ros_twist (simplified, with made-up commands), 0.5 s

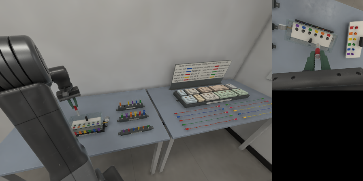R 528 -95 238, 0 -1 -100, 13 99 -1, 13. Base. Camera -103 -59 691, 62 -55 -56, -67 -74 0

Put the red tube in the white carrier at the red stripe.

twist: {linear: {x: 0.009, y: 0.083, z: -0.086}, angular: {x: 0.00, y: 0.00, z: 0.00}}
gripper: {position: 0.008}
cmd_vel: {linear: {x: 0.000, y: 0.000}, angular: {z: 0.000}}
